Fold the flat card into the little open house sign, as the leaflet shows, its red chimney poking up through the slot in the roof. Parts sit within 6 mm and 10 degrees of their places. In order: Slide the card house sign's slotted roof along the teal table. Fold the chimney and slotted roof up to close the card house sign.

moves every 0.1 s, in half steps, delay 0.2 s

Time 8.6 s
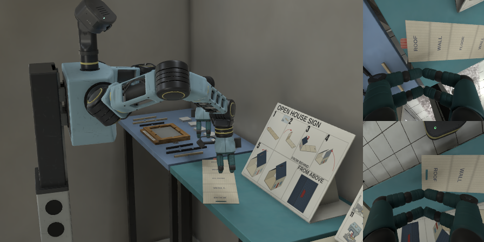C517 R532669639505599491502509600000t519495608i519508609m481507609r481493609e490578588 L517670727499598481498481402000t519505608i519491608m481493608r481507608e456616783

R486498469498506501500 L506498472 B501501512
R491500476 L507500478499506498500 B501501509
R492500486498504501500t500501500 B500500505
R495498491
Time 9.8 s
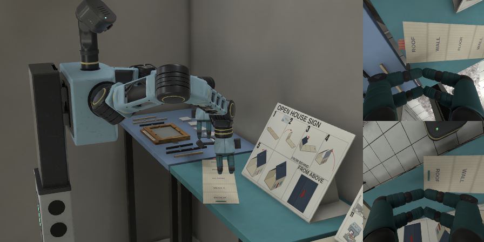C517 R532670637505599491503509600000t519495609i519508609m481507609r481493609e491580586 L518670726500598481497481402000t519505609i519492609m481493608r481507608e455617781

R504602505502498499500 L536598521
R501574502 L520572514
R496542501 L507542508
hold
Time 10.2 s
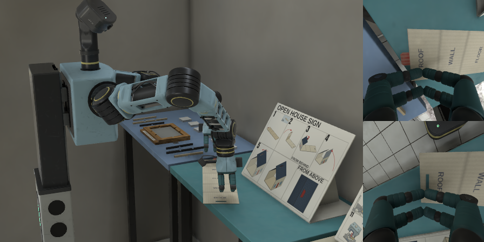C517 R533688638504599490503510599000t519495609i519508609m481507609r481493609e498585593 L525687729498598480497480402000t519505609i519492609m481493608r481507608e458623775

R496506501t500501500 Li500502499
Rt500501500
Rt500501499
hold
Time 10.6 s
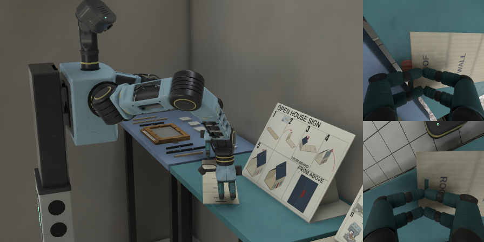C517 R533693638505599491503509600000t519495609i519508609m481507609r481493609e500587595 L526692730499598481497481402000t519505609i519492609m481493608r481507608e458625773

Rr500501499
hold
R496498501t500500499i500499498 L496498501
R496496501 L494498502
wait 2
Rt500501500
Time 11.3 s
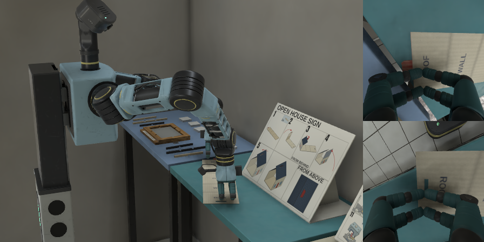C517 R533693638505599491502509600000t519495608i519508608m481506609r481493609e500587595 L526692730499598481497481402000t519505609i519492609m481493608r481507608e458625773

L497498499
hold
Lt500498499
R496504501 L498502501
R496512501i500498500 L498508501
R497516497r500502499 L498510501
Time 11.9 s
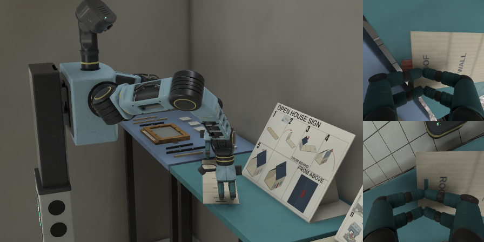C517 R533693638505599491502509600000t519495608i519508608m481506609r481493609e500587595 L526692730499598481497481402000t519505609i519492609m481493608r481507608e458625773

R496512484 Lt500499499
R497506469i500498499
R495502455e484494474 L496500501
R495500448t500504498i500495497m500496497r500504497e485494478
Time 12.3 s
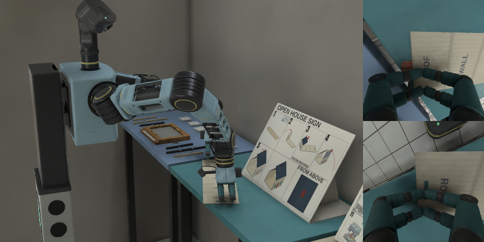C517 R533695638505599491502509600000t519495609i519508609m481506609r481493609e500588595 L526694730499598481497481402000t519504608i519492609m481493608r481507608e458626773

R496500450t500506497i500492495m500493495r500507495
R498496462507500502500
R499488475522500502500t500506497i500492494
R515484483536500505500t500505497
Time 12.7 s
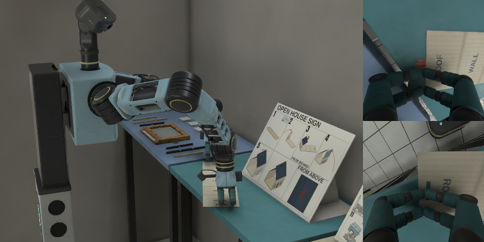C517 R533696631505600491502508600000t519496608i519508609m481506608r481494608e497587591 L526694730500598481497481402000t519504608i519492609m481493608r481507608e458626773

R547488482546500508500 Lt500500499
R559492481542500508500
R548496486
Lt500499500i500501499
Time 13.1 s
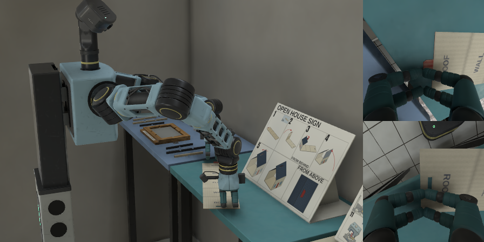C517 R535694627502600507502493600000t519497608i519508609m481506608r481494608e491591581 L526694730500598481497481402000t519505608i519492609m481493608r481507608e458626773

R508498499
hold
Rt500501499i500496498m500498499r500502499
Rt500499499i500498498m500500499r500500499 Li500502499
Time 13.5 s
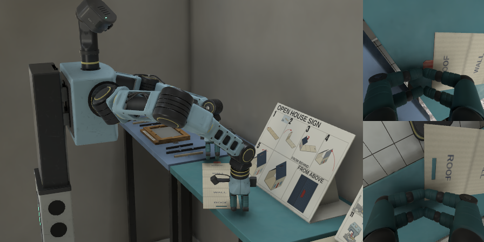C517 R541694625500598518503482598000t519497608i519508609m481506608r481494608e490595579 L526694730499598481497481402000t519505609i519492609m481493608r481507608e458626773

R496502501i500499498 L498504501
R497510503t500500499i500499498m500500499 L497512503
R497512508502500499500e512496515 L497514499
R497510514e517490521 L496510491
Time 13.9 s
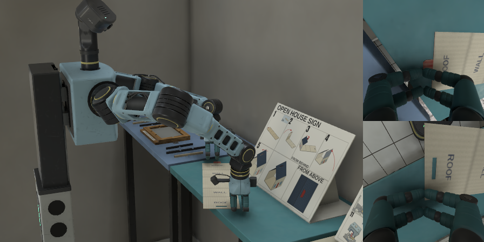C517 R541694625500598519503481598000t519495608i519508609m481507608r481493608e490595579 L526694730499598481497481402000t519505609i519492609m481493608r481507608e458626773

R497500514m500499499 L497502486
R498490511 L498492488
R498482505 L497484493
R497476503i500498499 L497476497
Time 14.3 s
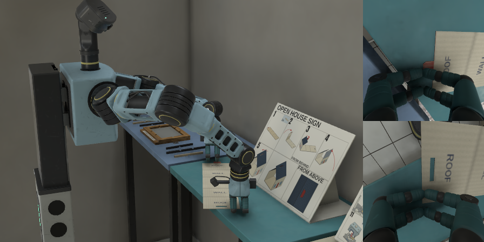C517 R541696627500598519503481598000t519495608i519508608m481507608r481493608e492594582 L526696729499598481497481402000t519505608i519492609m481493608r481507608e458627772

R496478501 L496478500t500499499
Rm500498500
hold
Rr500502500
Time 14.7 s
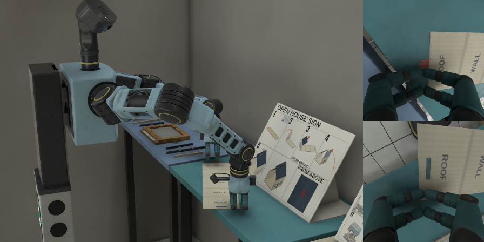C517 R541693627500598519503481598000t519495608i519508608m481507608r481493608e491592581 L526693728500598481497481402000t519505609i519492609m481493608r481507608e458626773

hold
Rr500502499 L498498501
hold
R497500499 L499500503
R499502496 L500504504
R499506492 L501506508
R498508490497502499500 L499508509
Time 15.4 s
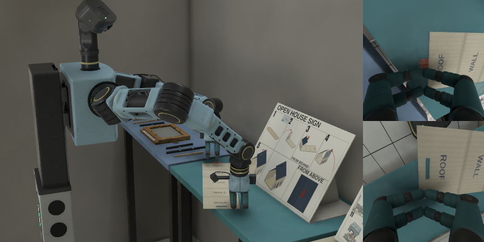C517 R541692627500598519503481598000t519495608i519508608m481507609r481493609e491592581 L526692728499598481497481402000t519505608i519492609m481493608r481507608e458625773

R498508490 L500508511
R497508493 L499510509
R498510494 L498512507
R497512497 L497514503
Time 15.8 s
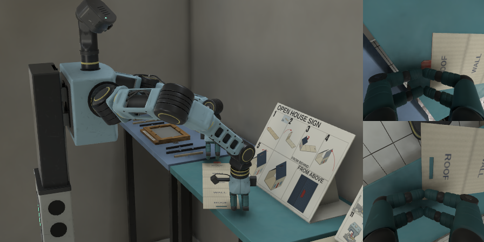C517 R541694626501598519503481598000t519495608i519508608m481507609r481493609e491592581 L526693729499598481497481402000t519505608i519492609m481493608r481507608e458626772

R497514499 L498514501
R498514501 L498514501
R498514501 L498514501
R498496501 L498498501
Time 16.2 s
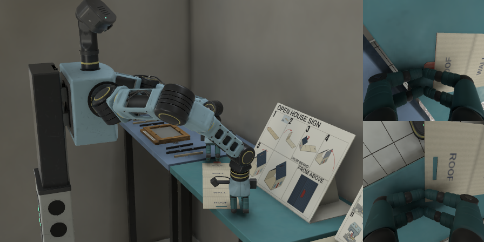C517 R542695625501598518503482598000t519495608i519508608m481507609r481493609e491593581 L527695730499598481497481402000t519505608i519492609m481493608r481507608e458627772

hold
Lm500501500
Li500501500
hold
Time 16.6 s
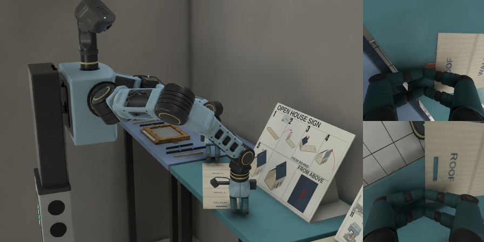C517 R542696625501598518503482598000t519495608i519508608m481507609r481494608e492593582 L527696730500598481497481402000t519505608i519492608m481494608r481507608e458627772

Li500500499
hold
R496502501 L496502501
R498502505 L496504495
R497502514 L497502486
R498498516 L495500482i500501500
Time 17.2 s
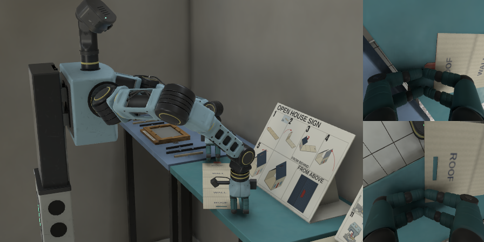C517 R542696625501598518503482598000t519495608i519508608m481507609r481494608e492593581 L527696730500598481497481402000t519505608i519491608m481493608r481507608e458627772

R499492513t500502499i500497499m500497498r500502499 L497494486
R498486507t500505498i500494497m500494496r500505497 L497486493t500500501
R498478505t500507496i500493495m500493494r500507495 L499480496t500498499i500505498m500504498r500496498
R498478505t500507496i500493495 L497480497500502500500t500496497i500510494m500507495r500493495
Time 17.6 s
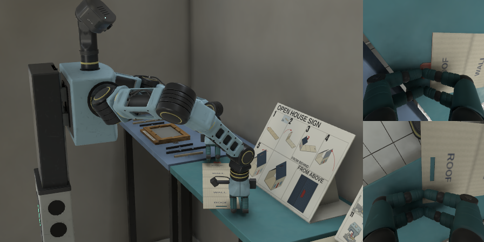C517 R541696627501598518503482598000t519494609i519508608m481506609r481494608e493593583 L527696728500598481497481402000t519504608i519490608m481493608r481507608e459627771

Rm500494495 L497484497t500496497
Rt500507496
Lt500497499
hold
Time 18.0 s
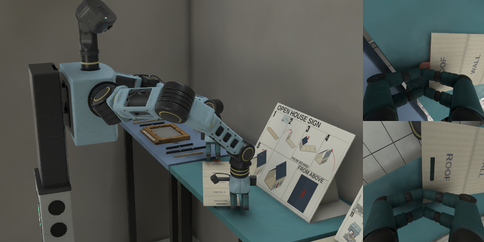C517 R542693627501598518503482598000t519495609i519506608m481505608r481494608e492592582 L527693728500598481497481402000t519502607i519490609m481494608r481506608e459626772

Rt500505497i500496497m500496497r500504497 Lt500499499i500508495m500504497r500496497
Rt500502499i500500499m500500499r500500499 Lt500501501i500504498m500499500r500501500
R496490506m500501500 L496492495
R497478508 L497482493i500504498
R497468510t500503497i500498498m500498498 L497470493
R498462511t500505496i500495496m500495496r500504497 L498464488r500499499
